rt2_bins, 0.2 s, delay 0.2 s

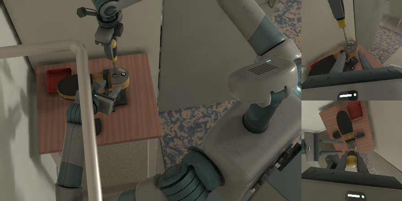R 613 40 346, 0 0 -100, 47 -88 -1, 31. L 570 95 218, 33 -73 -60, -91 -42 0, 50. Base. Camera -95 530 1586, 34 -33 -88, -68 -73 1

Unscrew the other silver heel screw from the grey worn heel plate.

0 128 128 129 128 128 44 255 128 128 128 128 128 128 155 128 128 128
